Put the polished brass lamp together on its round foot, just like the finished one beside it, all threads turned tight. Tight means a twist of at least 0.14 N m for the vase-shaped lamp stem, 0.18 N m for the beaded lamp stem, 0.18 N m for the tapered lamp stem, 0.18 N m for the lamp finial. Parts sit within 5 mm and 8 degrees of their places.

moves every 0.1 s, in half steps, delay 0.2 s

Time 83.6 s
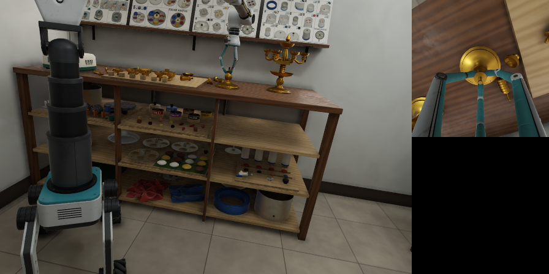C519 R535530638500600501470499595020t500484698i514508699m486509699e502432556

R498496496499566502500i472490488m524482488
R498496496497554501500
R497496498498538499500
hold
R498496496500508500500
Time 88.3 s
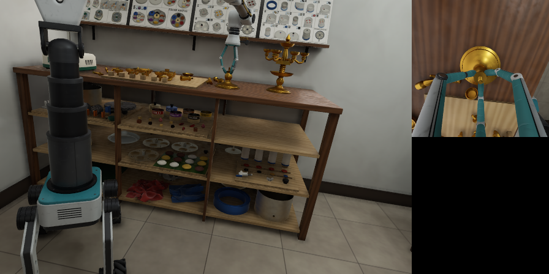C519 R535530638500600500437500422021t500484700i516508699m486509699e502432557

R498494496500592500500i461481480
R498494496500592500500i461482480
R498494496500592500500t500528488
R496494495501592498500
R496494495501592498500
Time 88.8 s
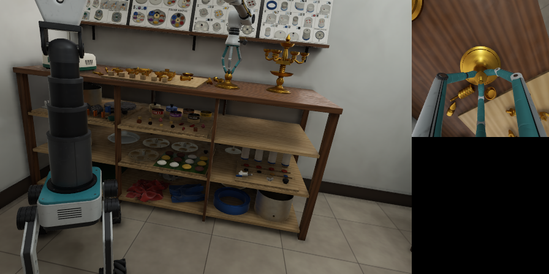C519 R535530638499600499401499488019t500485699i516507699m487510699e502432557

R496494495501592498500i460483480
R497494498500592500500e497518508
R497494498500592500500
R495494497500592500500i460485480
R495494497500592500500i459486481m533477481
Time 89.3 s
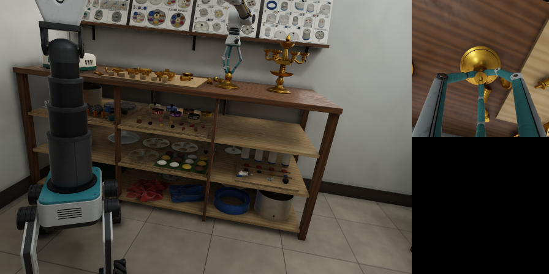C519 R535531638499600500416500554019t500485699i516506699m488511699e502432557

R496496495500500500500i458488481m532475482
hold
Ri457490481m531473482
R497496498i458487480m533476482
hold
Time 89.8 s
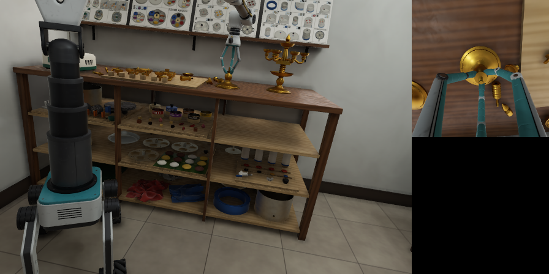C519 R535531638499600500425499566019t500485699i515507699m487510699e502432557

hold
R497496498500512500500
R497496498500530500500
R497496498498536499500i458488480m534477482
Ri458489481
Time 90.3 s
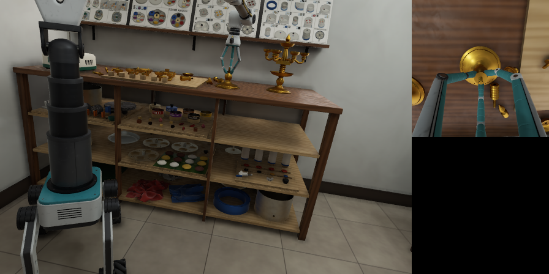C519 R535531638499600500428499570019t500485699i515507699m487511699e502432557

hold
Ri456492481m532473482
hold
R497496498501502498500t501526489i458490481m531476483
Rt500513495i480494493m515487493
R497494498t500499500i500500501m500500501
